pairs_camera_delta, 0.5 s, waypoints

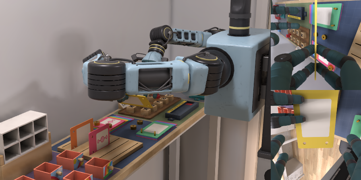R 36 -11 1550, -28 89 -36, 33 44 83, 103, tips 19 -60 131, 19 60 131, -19 59 131, -19 -60 131. L -48 16 1526, 32 45 83, -28 88 -37, 0, tips 19 5 130, 19 -6 131, -19 -6 131, -19 5 131. Base. Camera 1455, -1 -96 -29

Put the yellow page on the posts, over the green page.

R: position x=-7 y=+34 z=-14 rotation rx=-0.8 ry=+0.0 rz=+0.6 grip=-1 thumb thumb_x=+0 thumb_y=+1 thumb_z=+0 index index_x=+0 index_y=+0 index_z=+0 middle middle_x=+0 middle_y=+1 middle_z=+0 ring ring_x=+0 ring_y=+0 ring_z=+0 | L: rotation rx=+0.2 ry=-0.1 rz=-0.1 thumb thumb_x=+0 thumb_y=-30 thumb_z=-22 index index_x=+0 index_y=+42 index_z=-41 middle middle_x=+0 middle_y=+43 middle_z=-40 ring ring_x=+0 ring_y=-41 ring_z=-39
